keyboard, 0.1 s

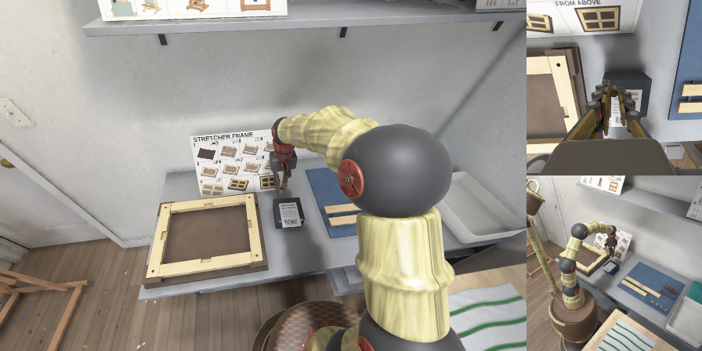R 72 651 515, 1 100 -1, 99 -1 15, 12. Base. Camera 1614, 0 75 66, 100 0 0

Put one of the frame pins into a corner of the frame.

> a26 f5 w4 x12
